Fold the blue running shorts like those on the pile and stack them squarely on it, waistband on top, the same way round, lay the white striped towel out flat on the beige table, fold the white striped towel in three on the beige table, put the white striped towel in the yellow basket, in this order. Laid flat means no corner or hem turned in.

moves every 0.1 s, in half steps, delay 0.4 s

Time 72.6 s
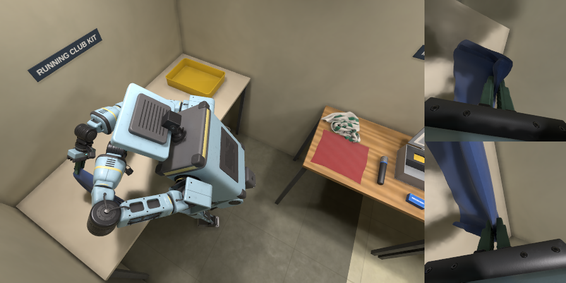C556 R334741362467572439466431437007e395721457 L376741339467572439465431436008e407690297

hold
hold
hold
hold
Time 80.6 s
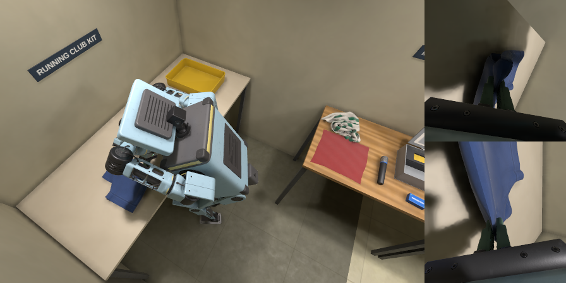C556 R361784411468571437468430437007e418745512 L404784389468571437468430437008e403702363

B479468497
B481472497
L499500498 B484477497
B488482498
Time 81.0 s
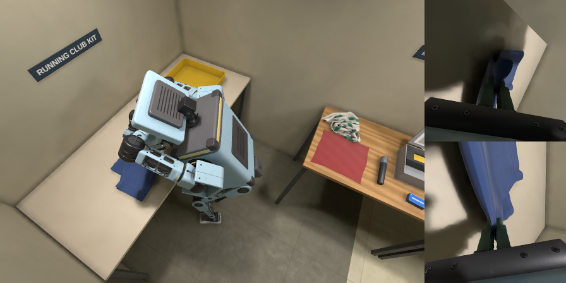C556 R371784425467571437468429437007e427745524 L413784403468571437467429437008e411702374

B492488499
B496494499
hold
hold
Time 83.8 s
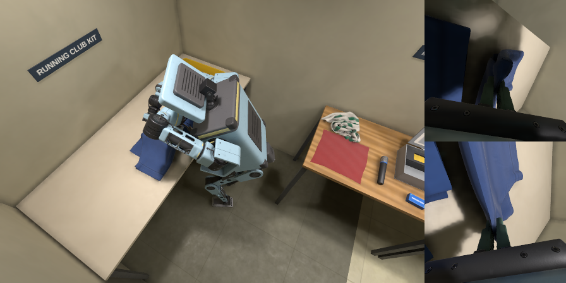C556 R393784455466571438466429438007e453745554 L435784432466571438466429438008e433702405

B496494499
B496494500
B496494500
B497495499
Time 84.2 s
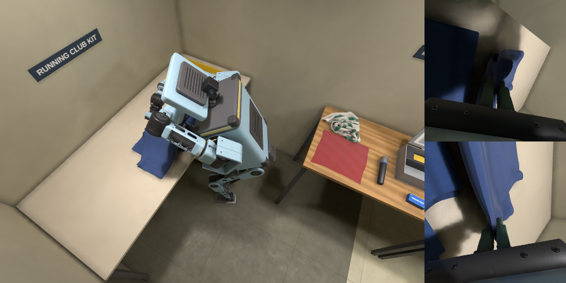C556 R396784458466571438466429438007e455745557 L437784435466571438466429438008e435702408

B497496499
B498497500
B498498500
B499498500
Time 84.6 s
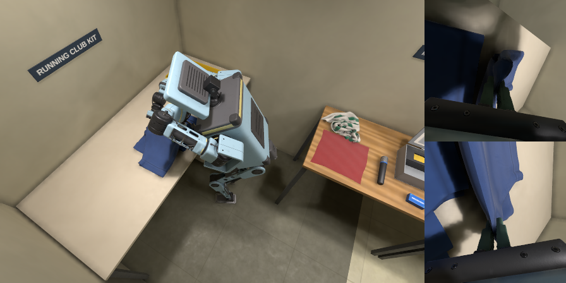C556 R398784461466571438466429438007e458745560 L440784438466571438466429438008e438702411

hold
hold
hold
hold
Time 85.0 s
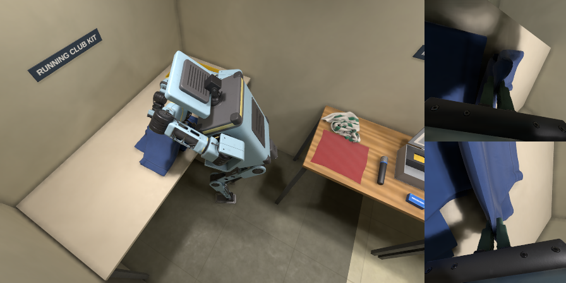C556 R399784462466571438466429438007e459745561 L440784439466571438465429438008e438702412

hold
hold
hold
hold
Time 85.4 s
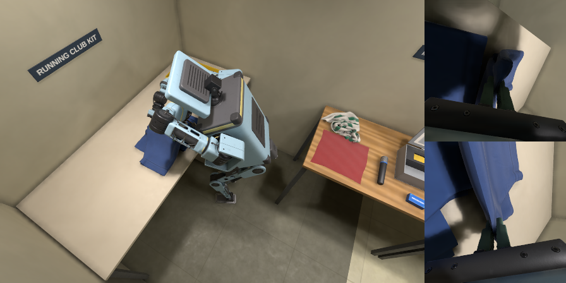C556 R399784462466571438466429438007e459745561 L440784439466571438466429438008e439702412

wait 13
R497500499 L498500501 B499500500
R493500499 L493500499 B497500499
R486500497500498500500 L487500499500498500500 B494501497
R481498497 L482498499 B490502495
R479498496500498500500 L480498497 B488502495
R476498495 L478498498501498502500 B487502495
R474500493501498502500 L476500499501496502500 B486502494
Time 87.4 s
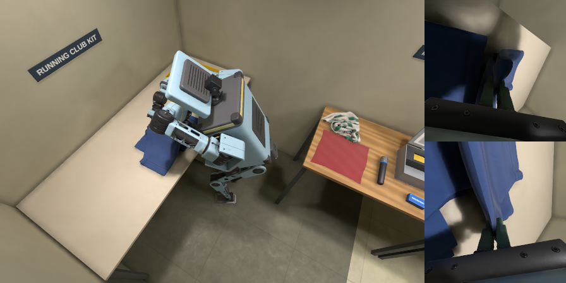C556 R398784462466571438466429438007e459745561 L440784439466571438465429438008e439702412

R473502496501496502500 L473500498 B486502494
R474500495 L477500496500498500500 B487501494
R476498495 L480500497 B488501495
R479500496 L481500501498498501500 B490501495
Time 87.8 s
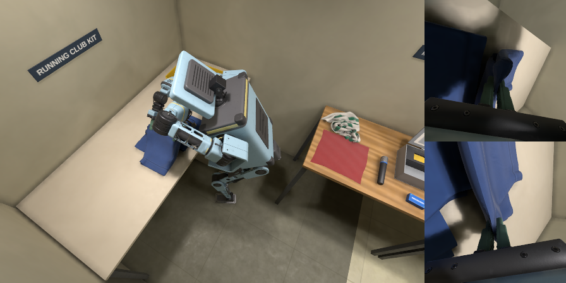C556 R399784462466571439465430438007e463746558 L440784439466571438466430438008e442702410

R484500498500498500500 L487500499 B493501497
R491500499 L493500499 B496501498
L496500500
hold
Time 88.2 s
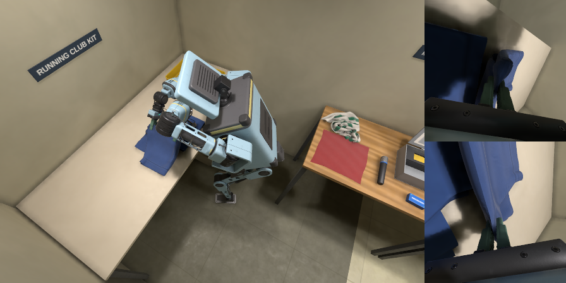C556 R399784462465571439466430438007e470746553 L441784439466571438466429438008e447703409

hold
hold
hold
B499499500
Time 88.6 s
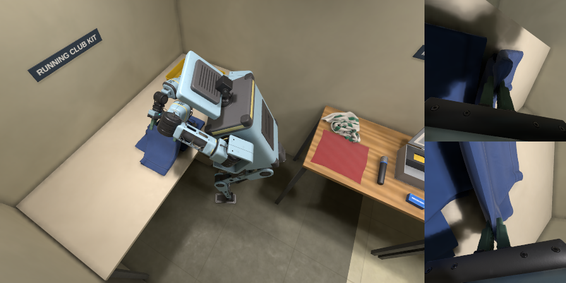C556 R399784462466571439466430438007e471747552 L441784439465571438466429438008e448703409

B497495500
B494487500
B490479500
B486473500
B484470500
B484469501
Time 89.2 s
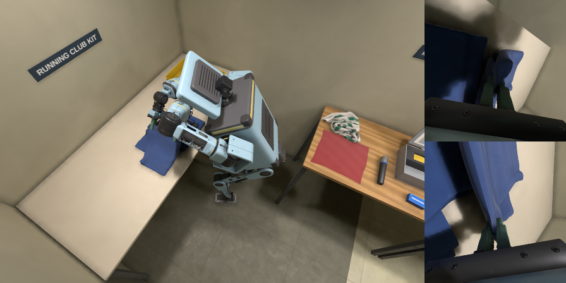C556 R399784463466571439466430438007e471747553 L441784439466571438465429438008e449703410

B485471501
B486474500
B489480500
B493487500
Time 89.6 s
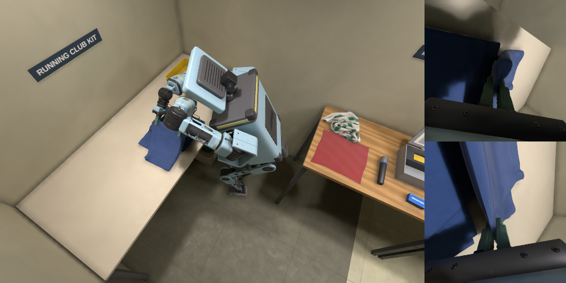C556 R406784473466571439466430438007e478746563 L448784450465571438466429438008e456703420

hold
hold
hold
hold
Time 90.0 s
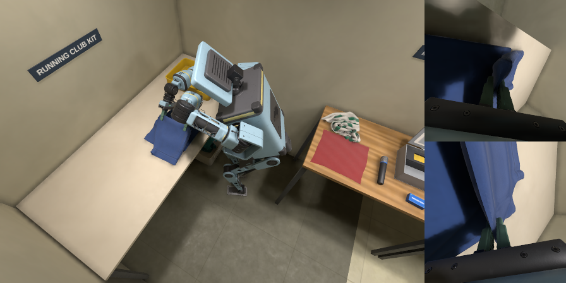C556 R414784483466571438466429438007e486747573 L456784460465570438466429439008e463703430

hold
hold
hold
hold
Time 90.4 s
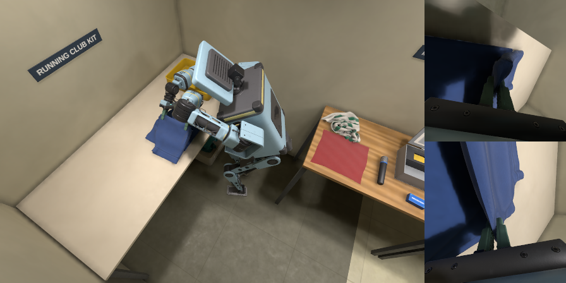C556 R415784484466571439466430438007e486747574 L457784461466571438466429438008e464703431

hold
B498495500
B495488500
B492480500
B490473500
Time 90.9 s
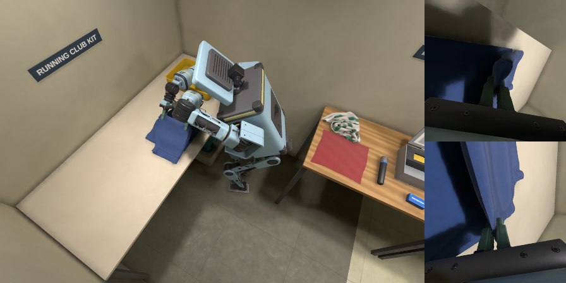C556 R415784484466571439466430438007e486747574 L457784461465571438466429438008e464703431

B489470500
B489471500
B490475500
B493480500
